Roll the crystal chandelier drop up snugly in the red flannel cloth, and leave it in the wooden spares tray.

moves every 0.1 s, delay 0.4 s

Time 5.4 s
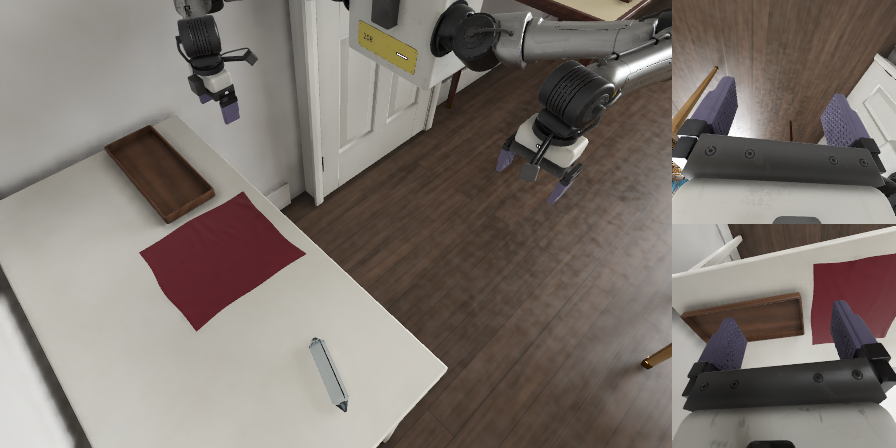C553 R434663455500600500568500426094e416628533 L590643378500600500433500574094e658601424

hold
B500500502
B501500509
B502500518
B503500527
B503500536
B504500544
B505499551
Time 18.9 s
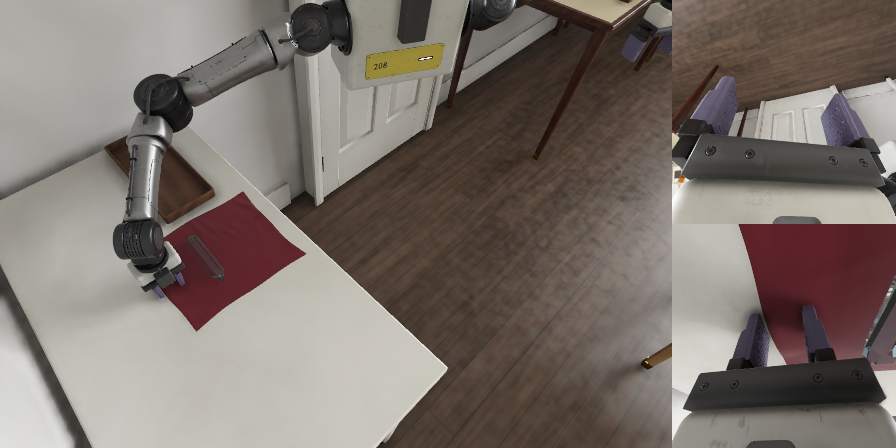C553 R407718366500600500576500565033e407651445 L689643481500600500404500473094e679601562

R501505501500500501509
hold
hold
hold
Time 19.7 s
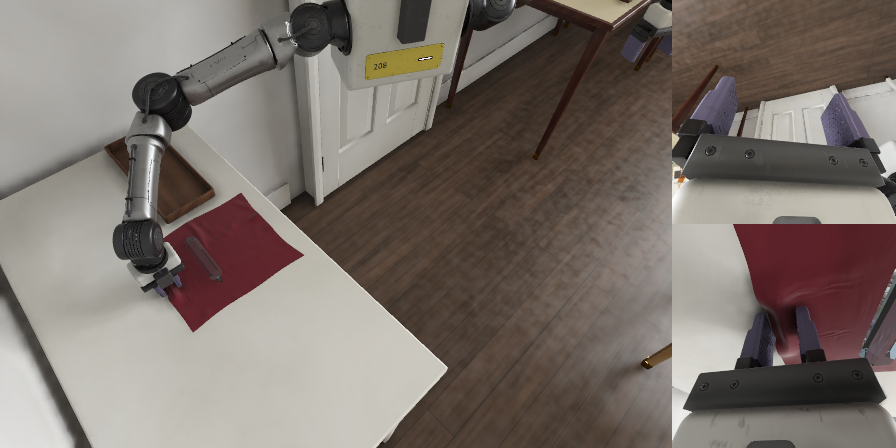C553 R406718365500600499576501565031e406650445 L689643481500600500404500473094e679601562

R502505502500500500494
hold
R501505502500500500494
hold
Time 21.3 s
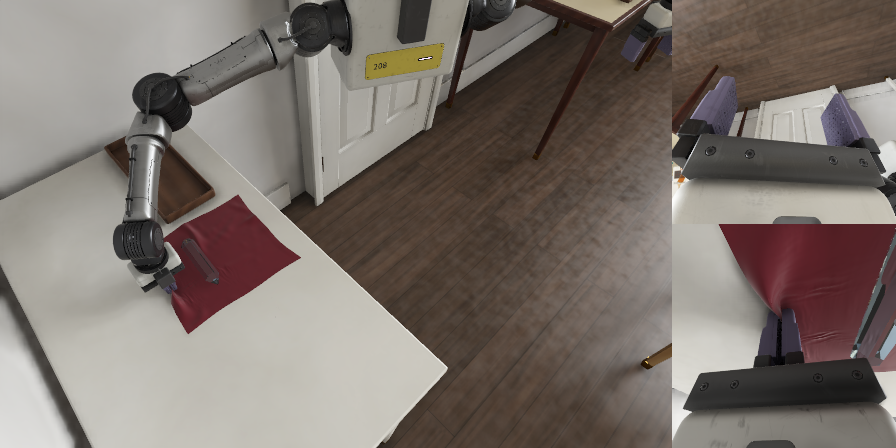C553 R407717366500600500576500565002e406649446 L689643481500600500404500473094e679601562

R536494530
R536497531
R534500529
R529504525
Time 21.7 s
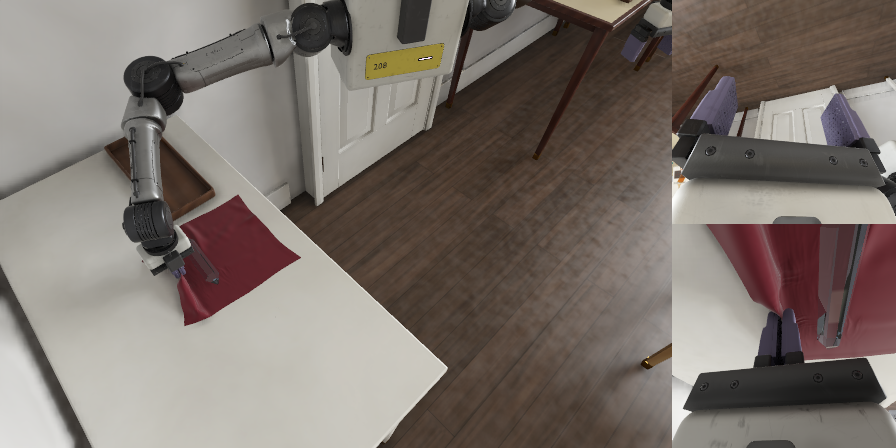C553 R417708374499600499576501565002e401640453 L689643481500600500404500473094e679601562

R524505521
R521506518
R517505515
R510503508
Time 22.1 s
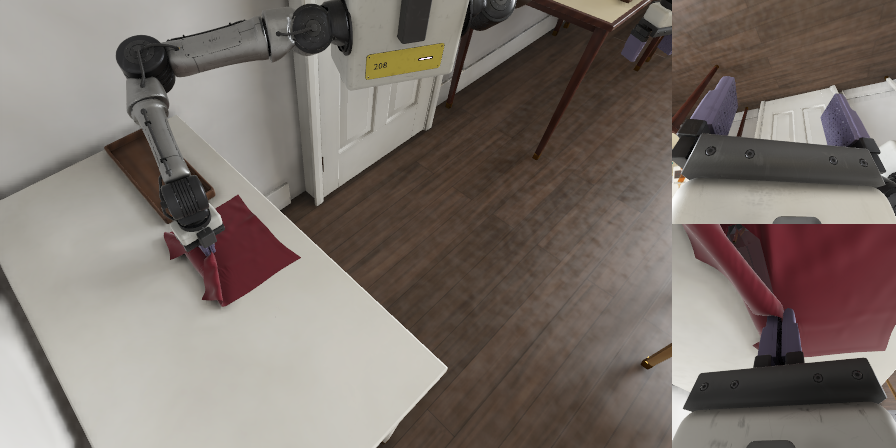C553 R430707385499600499576501565002e399634457 L689643481500600500404500473094e679601562

hold
hold
hold
hold
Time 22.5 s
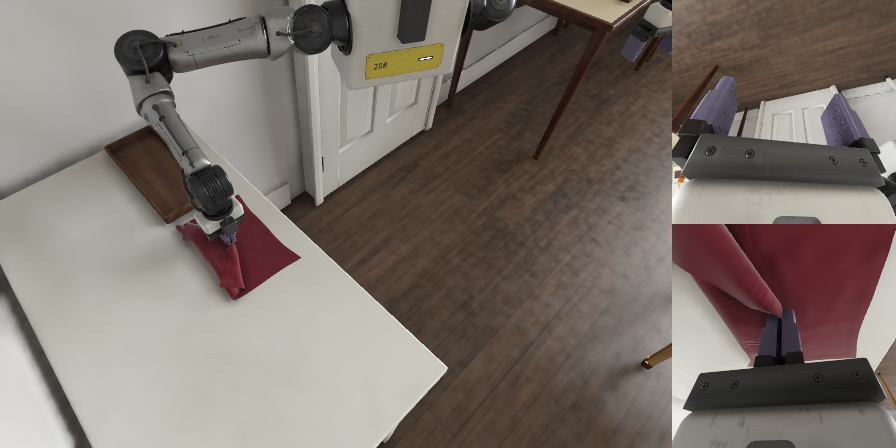C553 R439710394499600500576501565002e399633458 L689643481500600500404500473094e679601562

R501500501500500500540
R502500501500500500540
R501498501500500500540
R500496500501500499540
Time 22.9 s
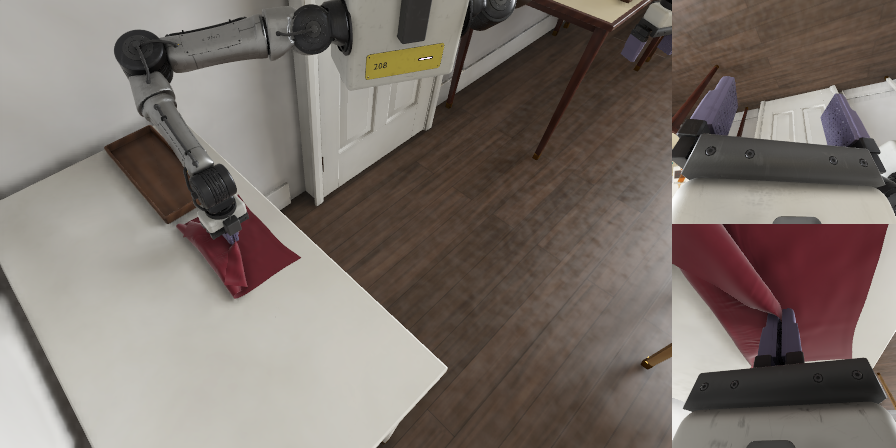C553 R440710394500600500576501565002e399633458 L689643481500600500404500473094e679601562

R493491494505500494536
R486487488510500488500
R480491482512500485500
R477499480513500485500
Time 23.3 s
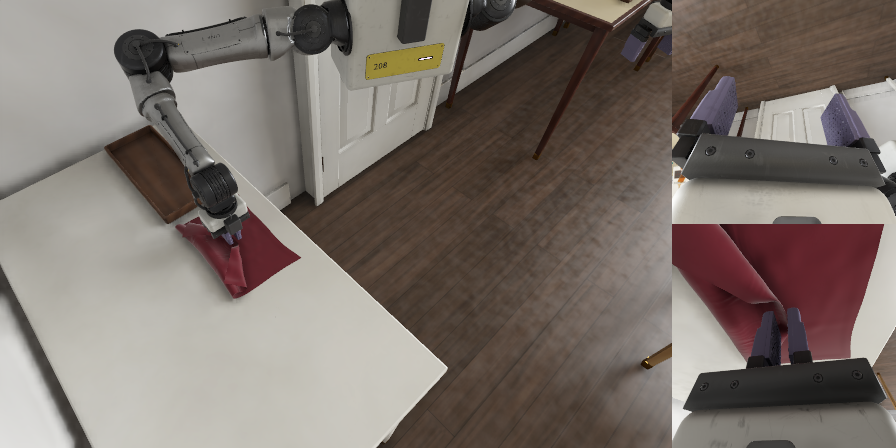C553 R440709395500600500576500565016e399633458 L689643481500600500404500473094e679601562

R476503480512500486500
R479505482511500487500
R490512492507500492500
R502518501
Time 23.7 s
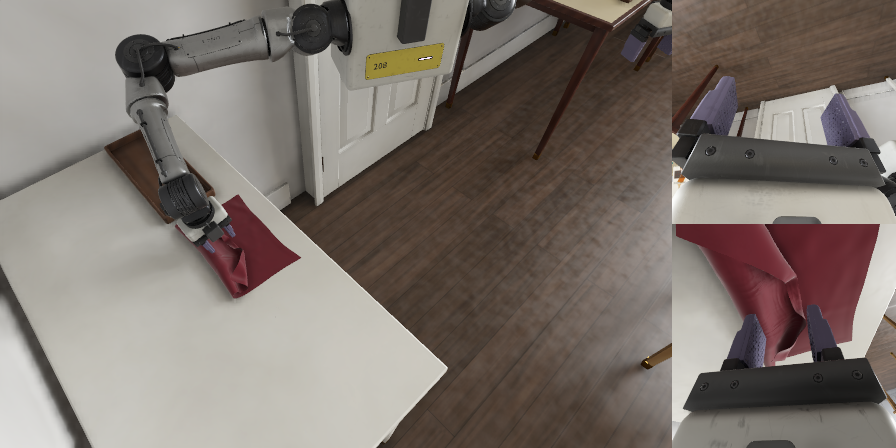C553 R433706389517597515574477563048e399635456 L689643481500600500404500473094e679601562

R506520506
R506516506
R503509503
hold
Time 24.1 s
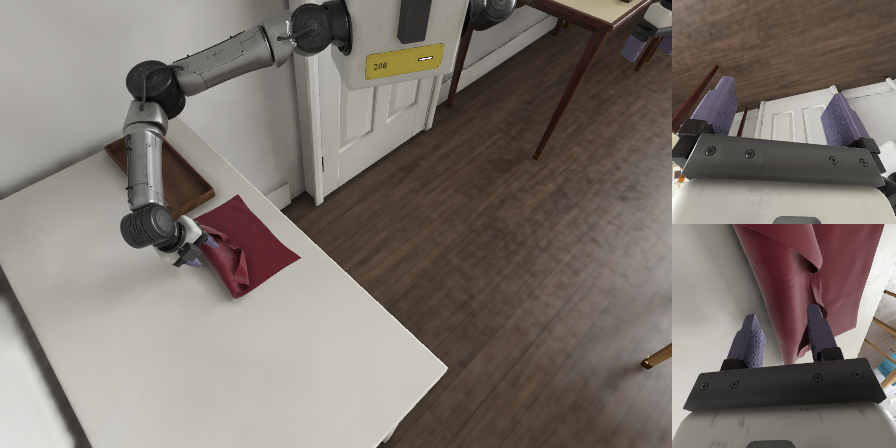C553 R427709383532591527569458559048e403645449 L689643481500600500404500473094e679601562

hold
hold
R500500500500500500460
R500500500500500500460
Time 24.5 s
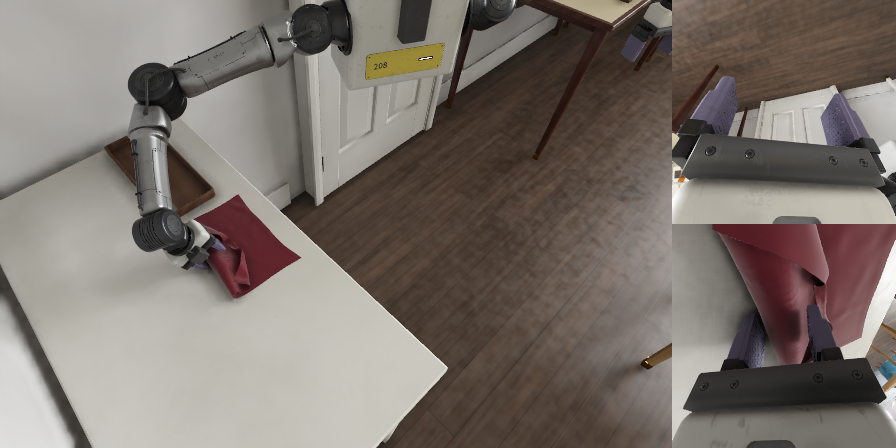C553 R429714385532591527569458559047e404647449 L689643481500600500404500473094e679601562

R500501500500500500460
hold
hold
R500500500500500500460
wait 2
R502496501499500501500
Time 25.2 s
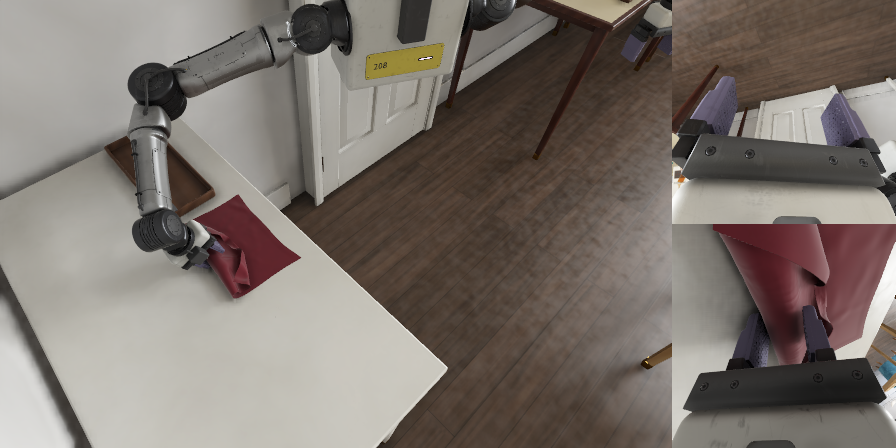C553 R429715385532591527569458559035e404647449 L689643481500600500404500473094e679601562

R505489504498500503500
R507484506491500511500
R506481506481501524500
R504482505474500531500
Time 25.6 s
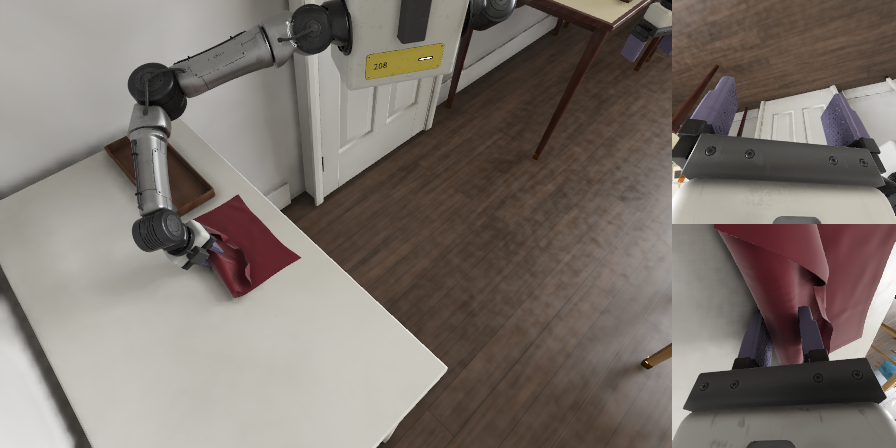C553 R429715385532591527569458559031e404647449 L689643481500600500404500473094e679601562

R505485504472499533500
R506488504473500532500
R505491503473500532500
R503494502473499532500
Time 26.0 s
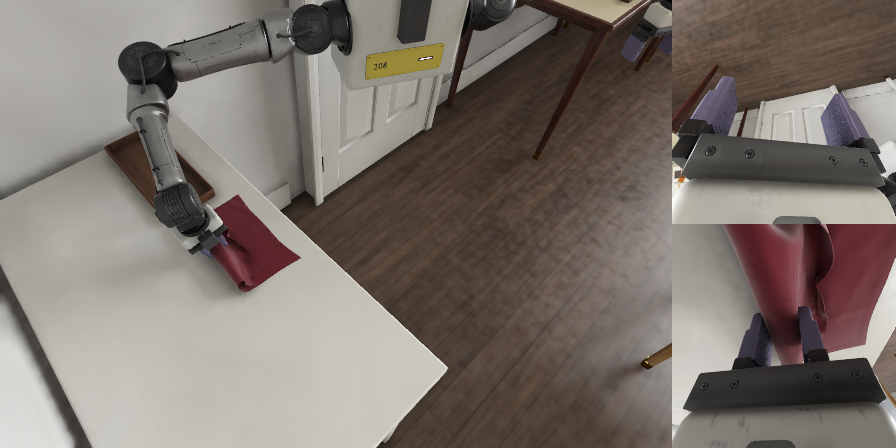C553 R432708387507600507576490564031e400638455 L689643481500600500404500473094e679601562

R502496501472499532500
R502497500471500533500
R501500499475500528500
R499505497484500518500
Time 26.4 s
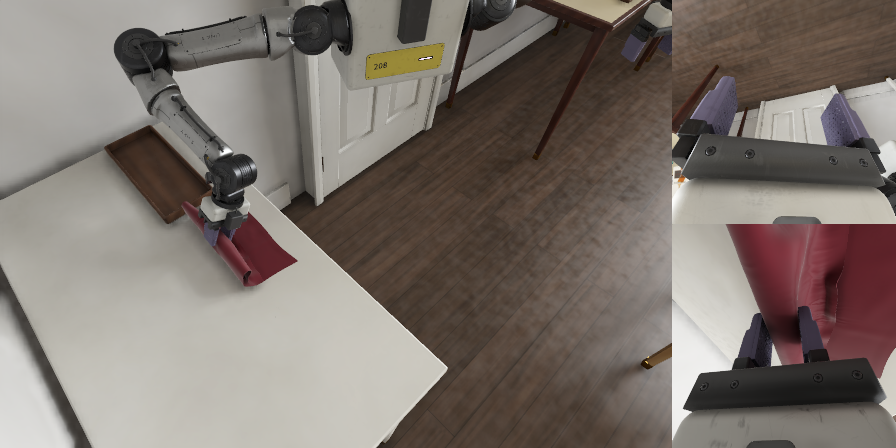C553 R434704389460586467565552556031e399632458 L689643481500600500404500473094e679601562

R493510494495500507500
R489515491504500495500
R487516489512500486500
R486515488517500480500
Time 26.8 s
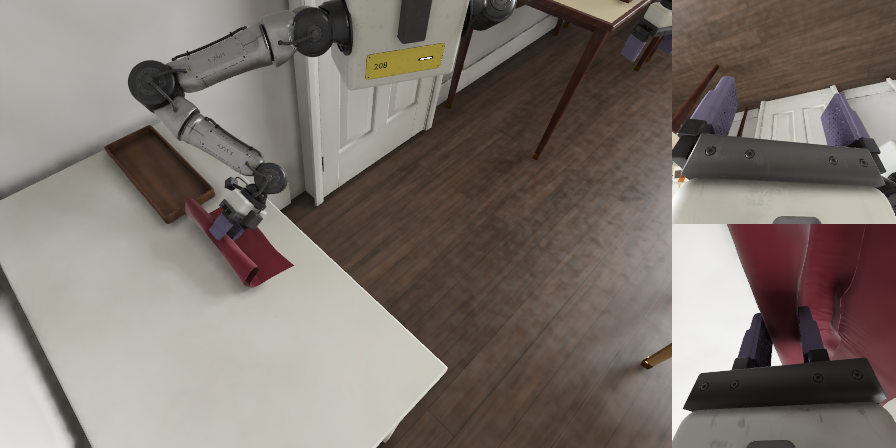C553 R435704390432544441533590528031e402647454 L689643481500600500404500473094e679601562

R487511489520500477500
R488507491521500476500
R492503493516500480500
R497500496507500490500
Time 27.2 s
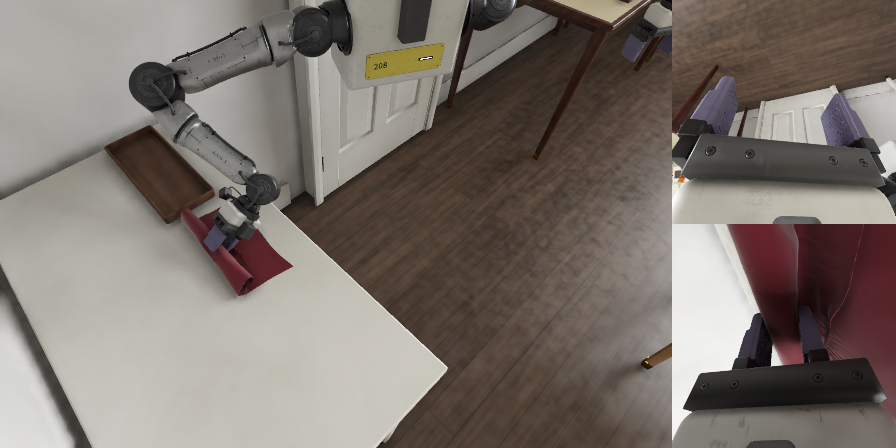C553 R430711386437556447543583537031e402648454 L689643481500600500404500473094e679601562

hold
hold
R500500500
hold
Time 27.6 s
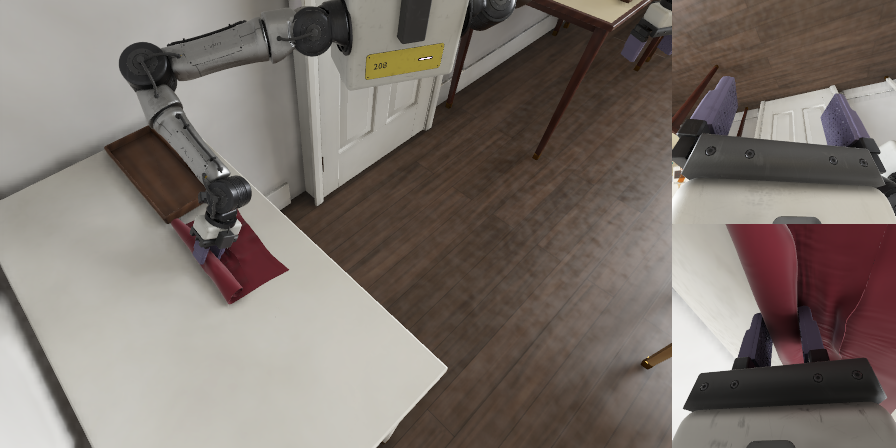C553 R426714382459584465564554555031e400639456 L689643481500600500404500473094e679601562

R500500500500500500513
hold
hold
hold
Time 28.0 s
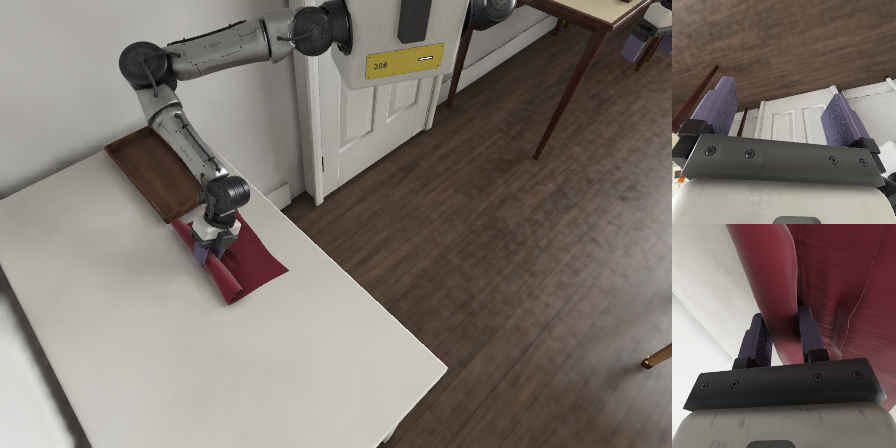C553 R426714382460585465564553555031e400638456 L689643481500600500404500473094e679601562

R501501502502500499500
R503495503505500495500
R504489504510499490500
R501484502517493485500
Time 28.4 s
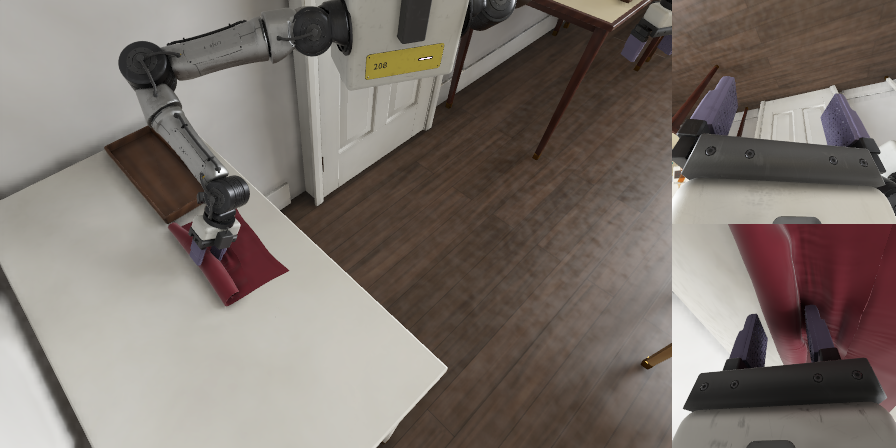C553 R426713382460585465564553555044e400638456 L689643481500600500404500473094e679601562

R499483499520484485500
R497488497516471494500
R496496497511459504500
R496500497509454508500
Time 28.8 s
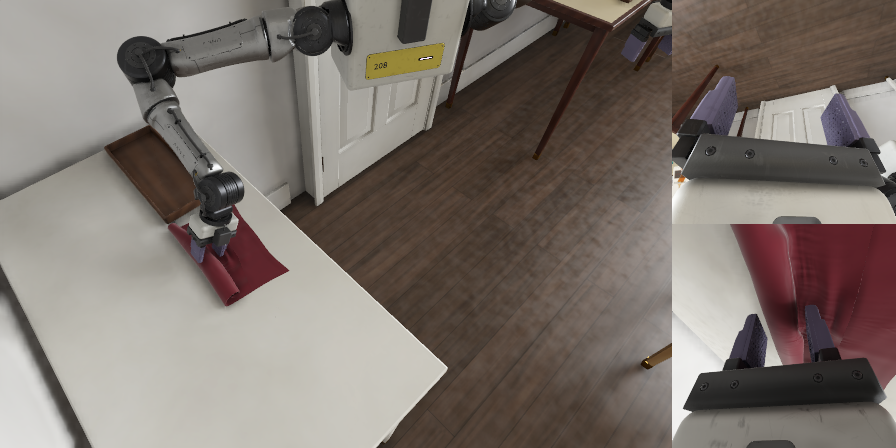C553 R427709383473594478568534565044e399634457 L689643481500600500404500473094e679601562

R496500496508454508500
R495499495507454508500
R495499496507454508500
R495499496508454509500
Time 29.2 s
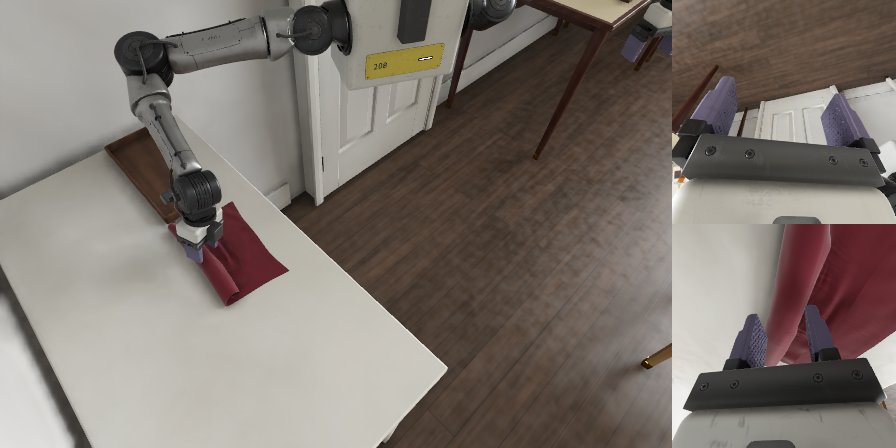C553 R426706382482597486531519593044e399633457 L689643481500600500404500473094e679601562

R496500497507458508500
R498500498504475504500
hold
hold
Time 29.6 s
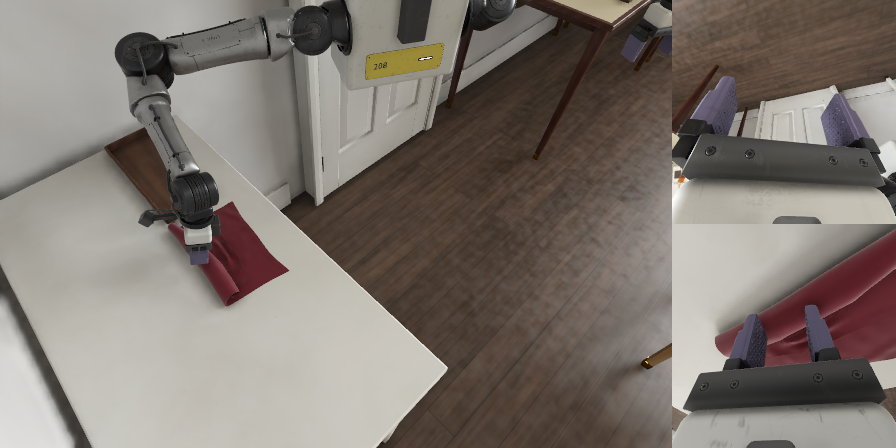C553 R424706380481597484461507592044e399634457 L689643481500600500404500473094e679601562

R500501500
R500506500
R500511500
R501510501
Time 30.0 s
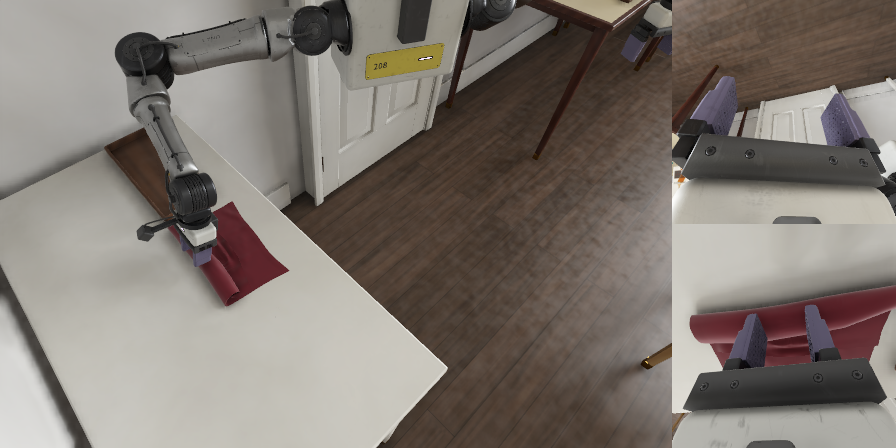C553 R423706379480597483435500576044e399634457 L689643481500600500404500473094e679601562

R503507502
R508505507
R515506513
R519507517
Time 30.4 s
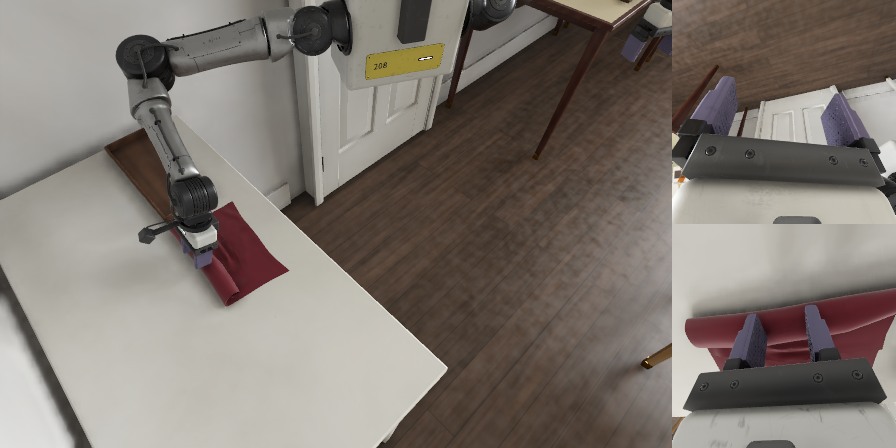C553 R423709379480597483435500576044e399635456 L689643481500600500404500473094e679601562

R519507517
R518506515
R518507516
R518506516
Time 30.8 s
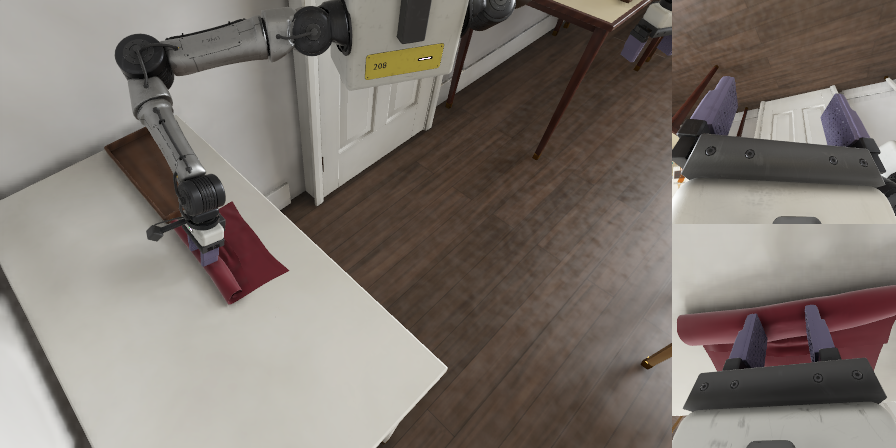C553 R428710384480597483435500576044e399634457 L689643481500600500404500473094e679601562

R518507516
R511505510
hold
hold
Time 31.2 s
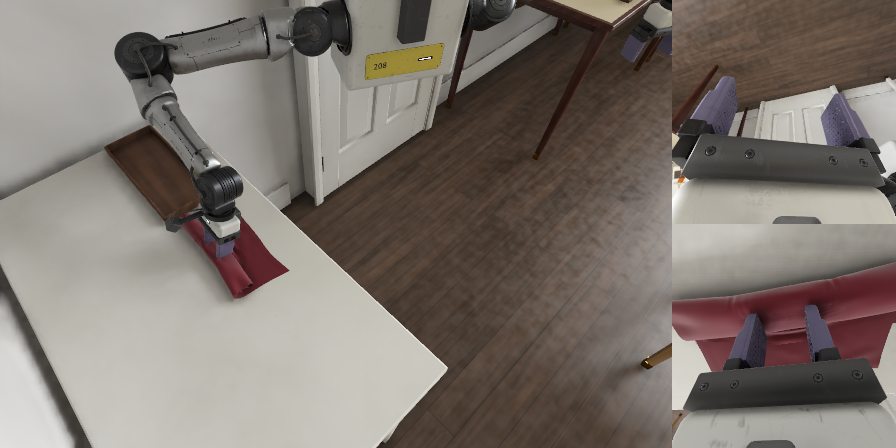C553 R434711389480596483435500576044e399634457 L689643481500600500404500473094e679601562

hold
R500500500
R500499500
R500491499
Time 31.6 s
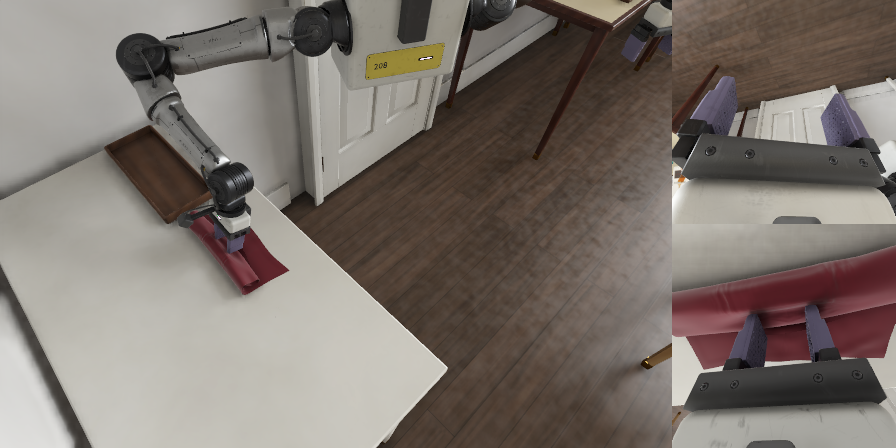C553 R438713392480597483435500576044e399634457 L689643481500600500404500473094e679601562

R498481498
R489483491
R479491482
R480501482
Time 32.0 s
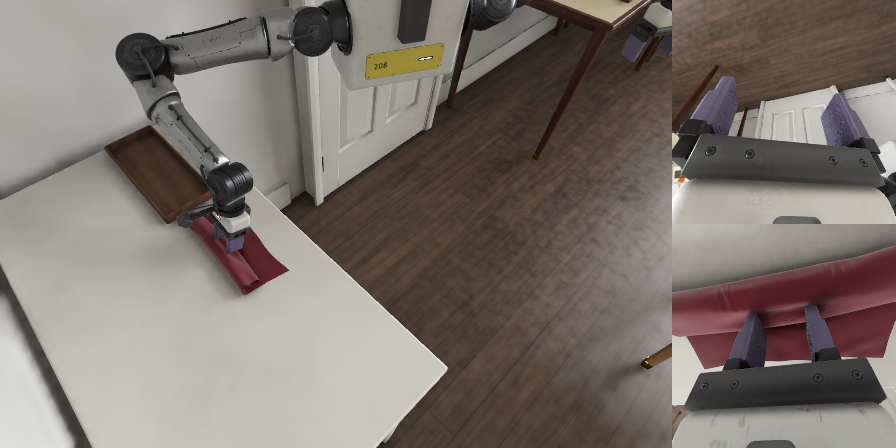C553 R438712392480597483435500576044e399634457 L689643481500600500404500473094e679601562

R487508489
R495511497
R501508501
R507506506
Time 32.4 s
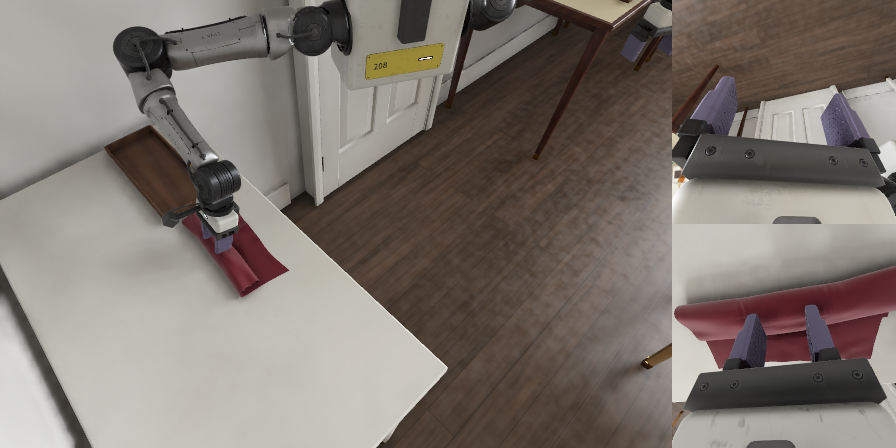C553 R432706387480597483435500576044e399631458 L689643481500600500404500473094e679601562

R514507512
R519508516
R520508517
R519508517
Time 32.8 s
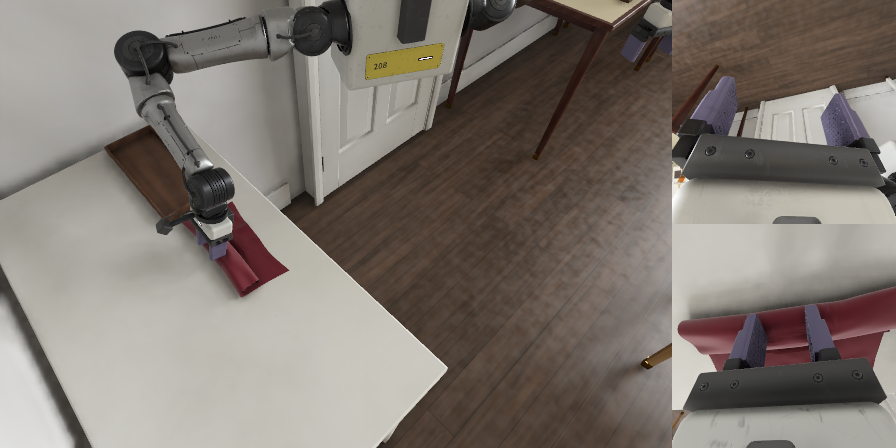C553 R430709386480597483435500576044e399633457 L689643481500600500404500473094e679601562

R518508517
R519508517
R520510518
R513509513
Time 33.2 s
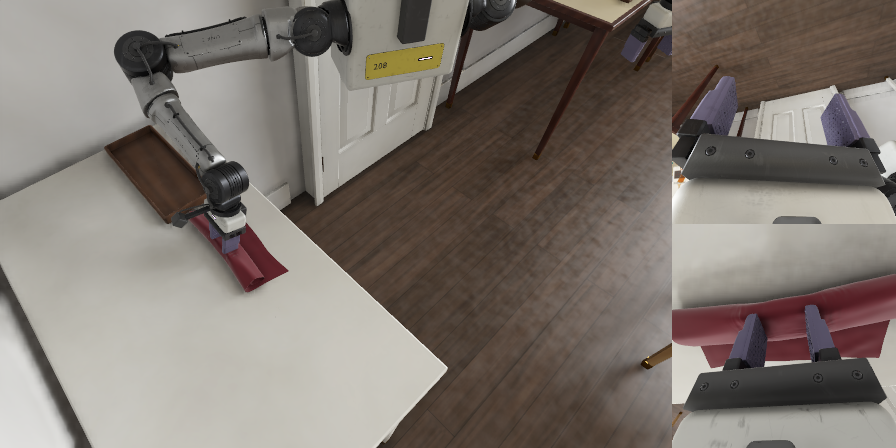C553 R437710391480596483435500576044e399633458 L689643481500600500404500473094e679601562

R505506506
hold
hold
hold
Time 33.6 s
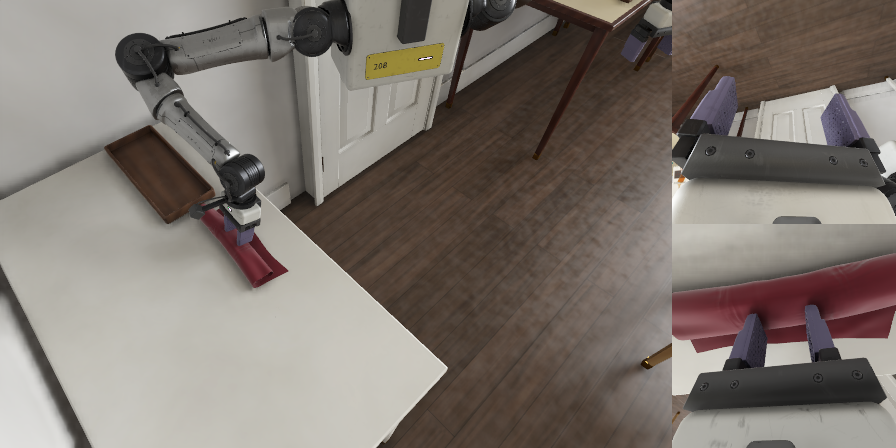C553 R444711398480596482435500576044e399634457 L689643481500600500404500473094e679601562

R500494501
R497485499
R487485489
R478492481
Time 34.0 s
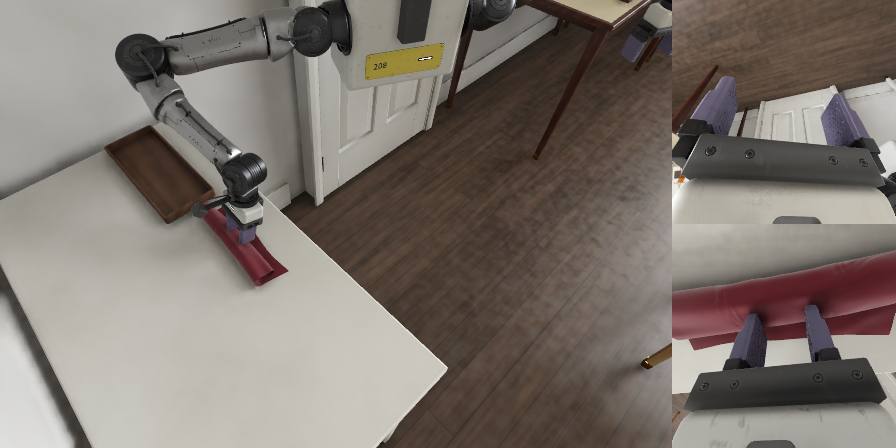C553 R445711398480596482435500576044e399635457 L689643481500600500404500473094e679601562

R481501483
R489509491
R497511498
R502508502
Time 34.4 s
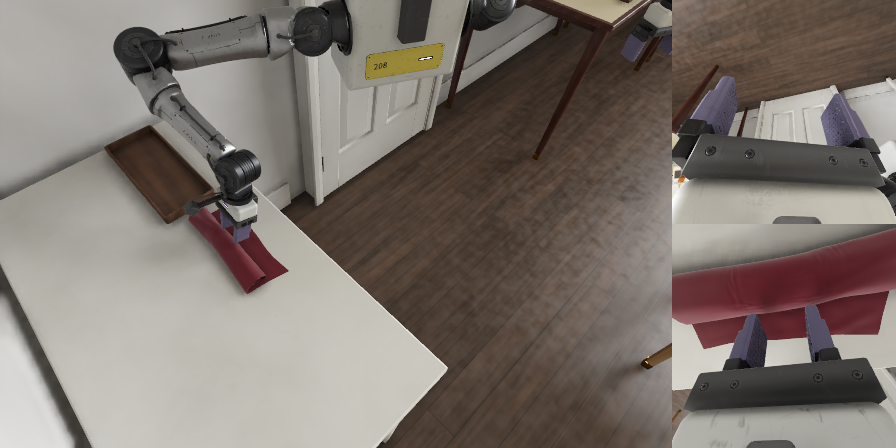C553 R441707395480597483435500576044e399632458 L689643481500600500404500473094e679601562

R508504507
R514505512
R518505515
R518504515
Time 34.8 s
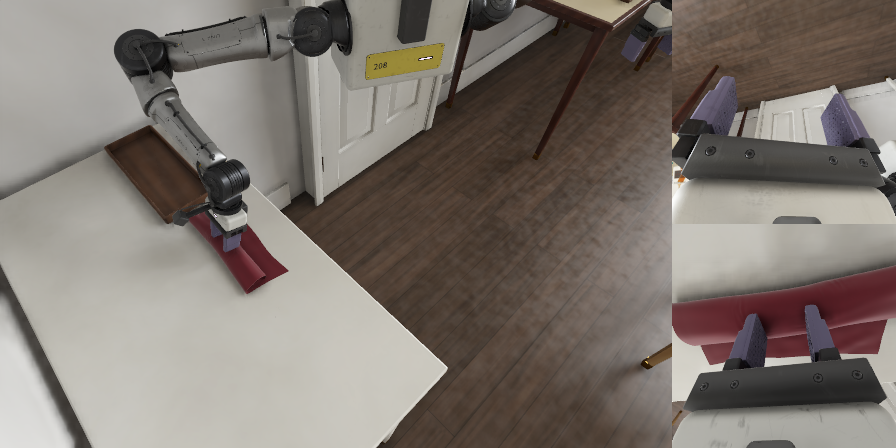C553 R437709392481597483435500576044e399633458 L689643481500600500404500473094e679601562

R517503515
R516503514
R517503514
R516503514
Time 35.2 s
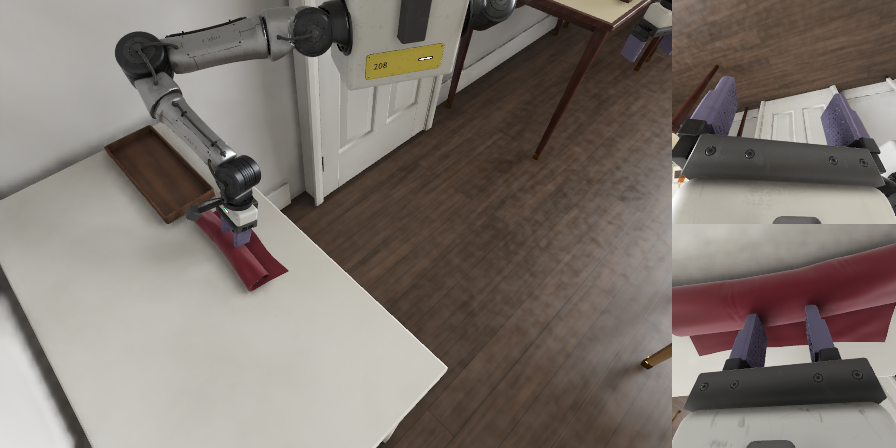C553 R443711397480597483435500576044e399634457 L689643481500600500404500473094e679601562

R510502509
hold
hold
hold
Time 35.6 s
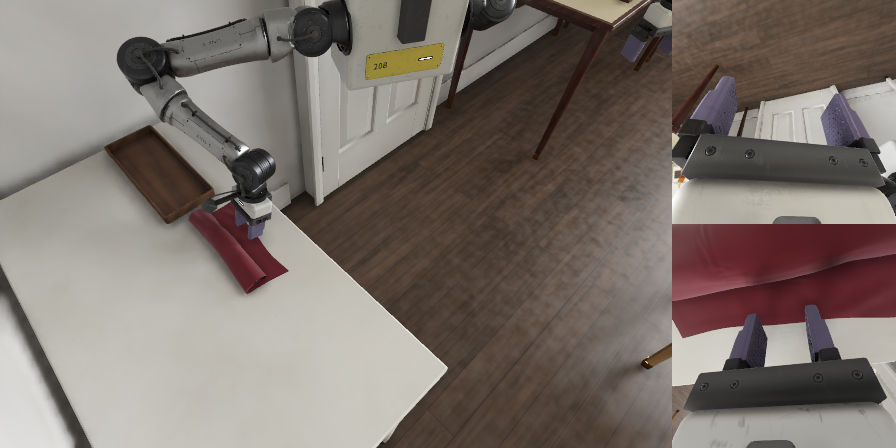C553 R450712403480597483435500576044e399636457 L689643481500600500404500473094e679601562

R496489496
R490479491
R479480482
R469487474
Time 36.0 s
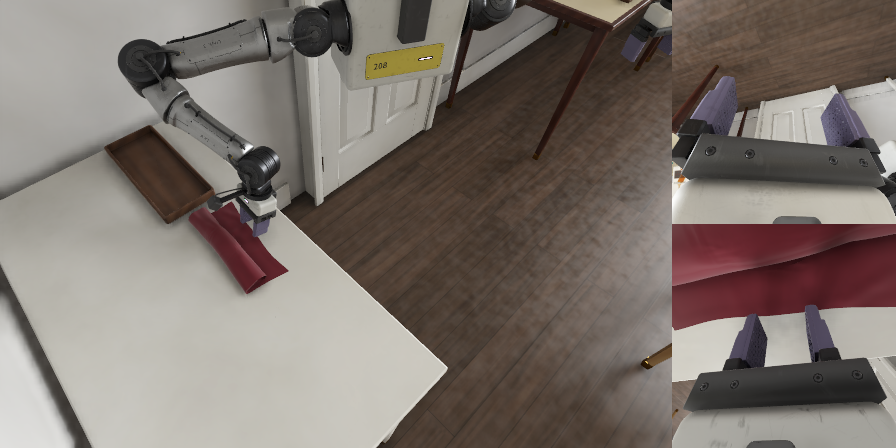C553 R452713404480597483435500576044e399637456 L689643481500600500404500473094e679601562

R465494470
R467500472
R479509482
R491514492
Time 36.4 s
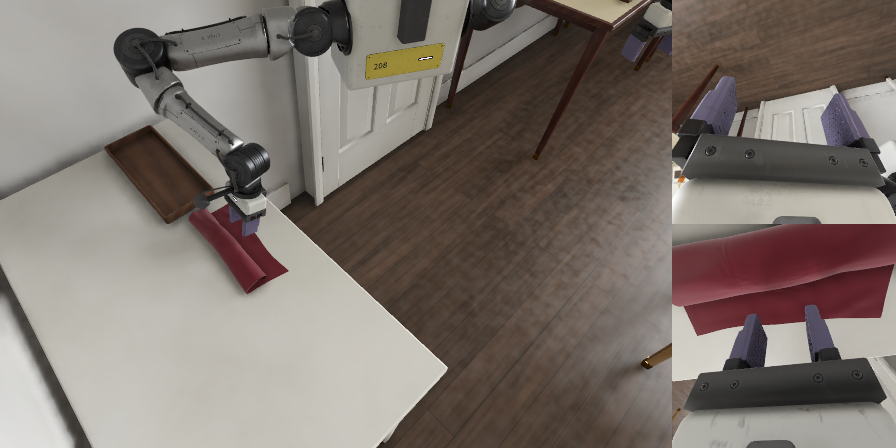C553 R445706399480597483435500576044e399632458 L689643481500600500404500473094e679601562

R499513499
R503509502
R509506508
R516507514
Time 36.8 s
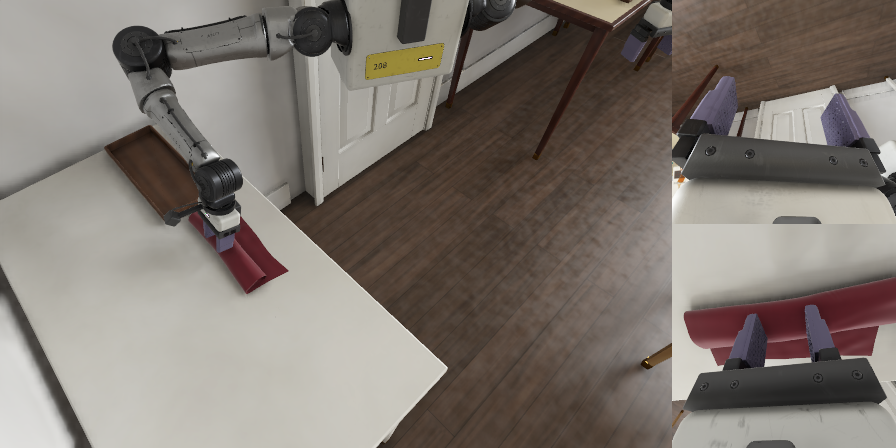C553 R434707389481597483435500576044e399631458 L689643481500600500404500473094e679601562

R519508517
R520509518
R518508517
R518507516
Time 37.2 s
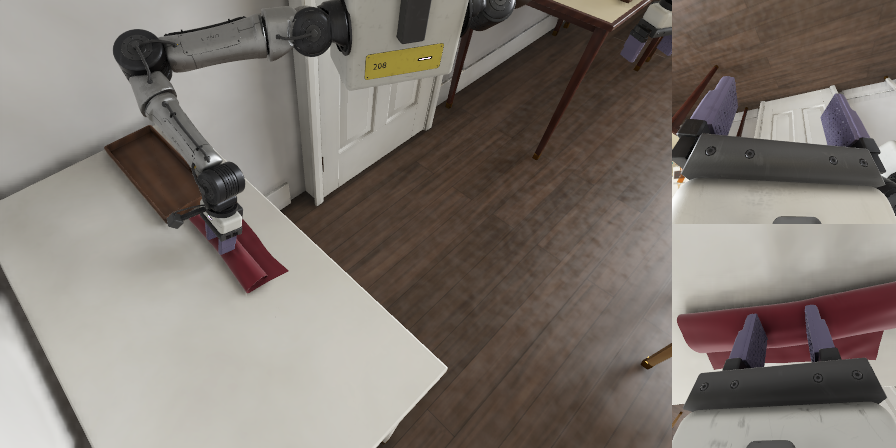C553 R435709390480596483435500576044e399633458 L688643480500600500404500473094e679601562

R519508517
R518507516
R512506511
hold
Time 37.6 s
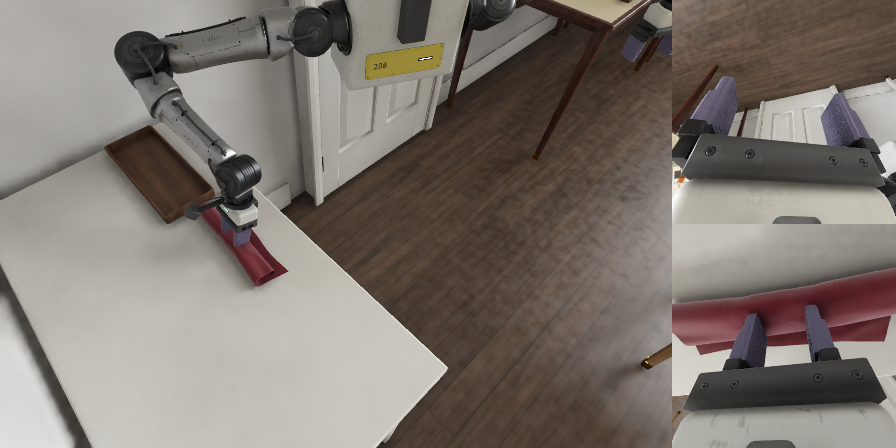C553 R443710396480596483435500576044e399633457 L689643481500600500404500473094e679601562

hold
hold
hold
hold
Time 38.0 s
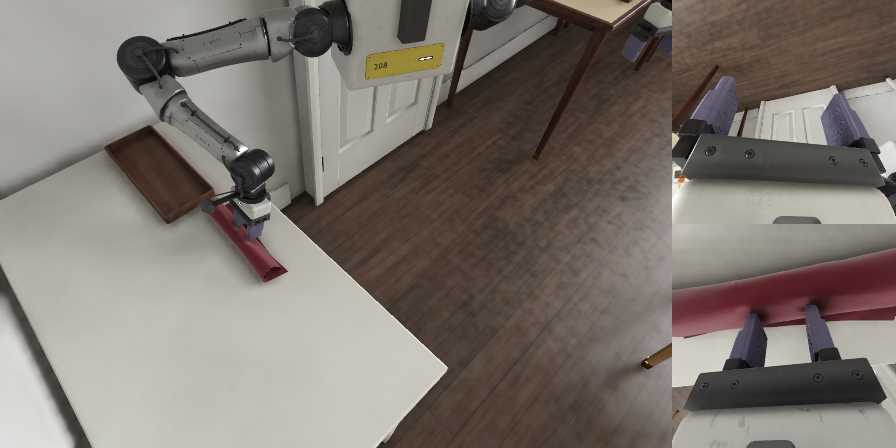C553 R449712402480596483435500576044e399636457 L689643481500600500404500473094e679601562

hold
R500490501
R499479499
R487480488
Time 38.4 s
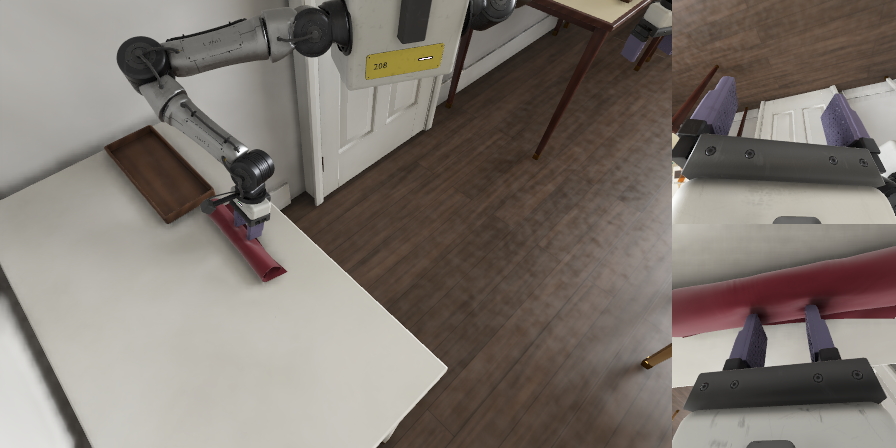C553 R449712402480597483435500576044e399636457 L689643481500600500404500473094e679601562

R476490479
R479503482
R488512491
R497514498
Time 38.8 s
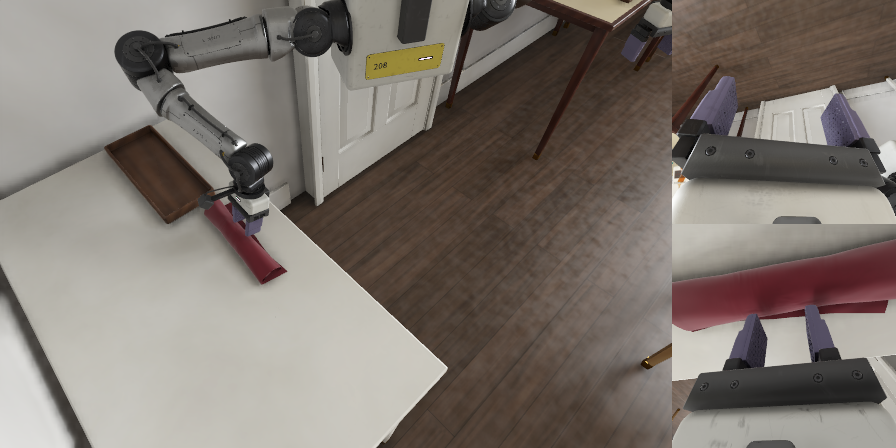C553 R448707401480597483435500576044e399633457 L689643481500600500404500473094e679601562

R502509502
R508506507
R515507513
R520508517
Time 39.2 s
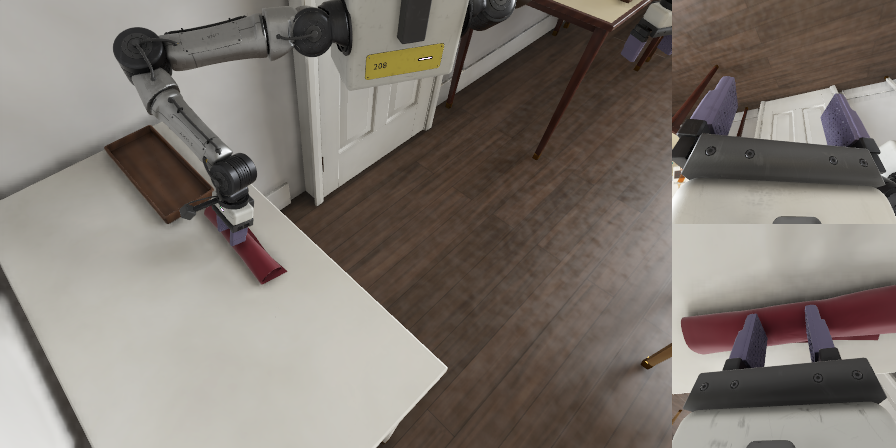C553 R440709394480597483435500576044e399632458 L689643481500600500404500473094e679601562

R520509518
R518509517
R518508516
R519508517
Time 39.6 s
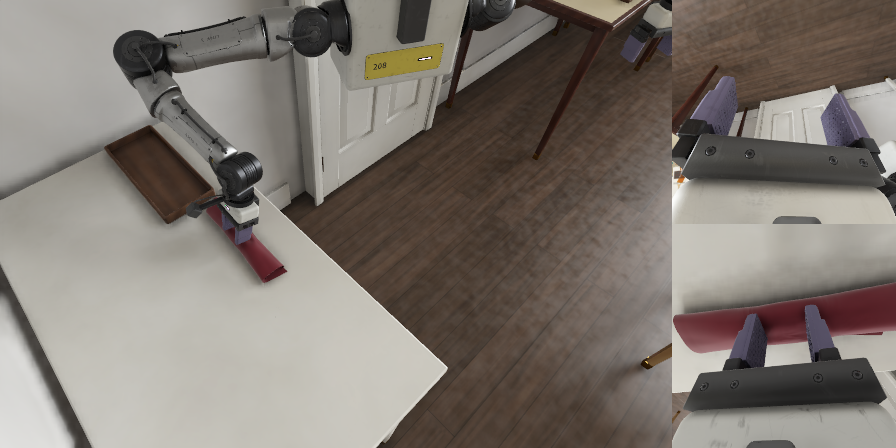C553 R444709397480596483435500576044e399633458 L689643481500600500404500473094e679601562

R519509517
R512507512
hold
hold
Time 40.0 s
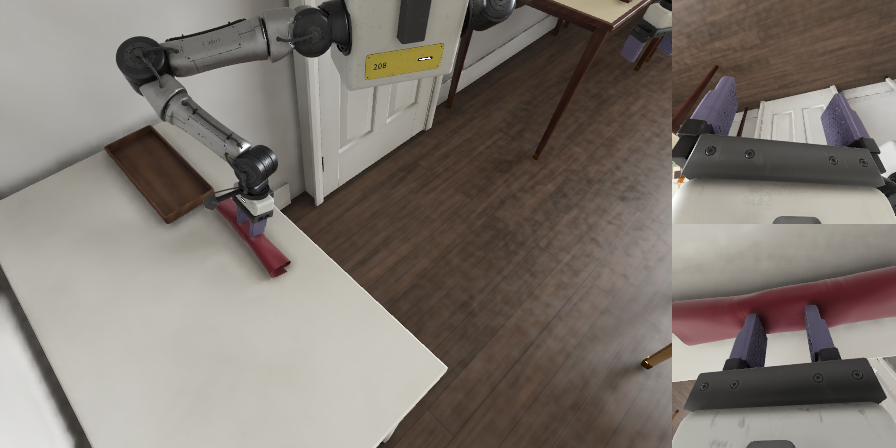C553 R451711404480596482435500576044e399636457 L689643481500600500404500473094e679601562

hold
hold
hold
R500489500500502500526
